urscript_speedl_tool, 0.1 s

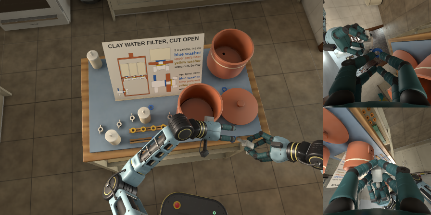R 327 889 150, -66 72 24, -36 -3 -93, 0, tips 19 -5 130, 19 8 131, -19 18 131, -19 -18 131. L 247 867 194, 86 52 2, -50 82 28, 7, tips 19 12 130, 19 -11 130, -19 -7 130, -19 5 130. Base. Camera 1941, 0 95 32, 100 0 0

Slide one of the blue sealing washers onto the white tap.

speedl(in_tool([0.000, 0.000, 0.000, 0.00, 0.00, 0.00]), a=5) # right
rq_move(255) # right
set_thumb([0.000, 0.000, 0.000]) # right
set_index([0.000, 0.000, 0.000]) # right
set_middle([0.000, 0.000, 0.000]) # right
set_ring([0.000, 0.000, 0.000]) # right
speedl(in_tool([0.000, 0.000, 0.000, 0.00, 0.00, 0.00]), a=5) # left
rq_move(255) # left
set_thumb([0.000, 0.000, 0.000]) # left
set_index([0.000, 0.000, 0.000]) # left
set_middle([0.000, 0.000, 0.000]) # left
set_ring([0.000, 0.000, 0.000]) # left
set_base([0.025, 0.025, 0.00])
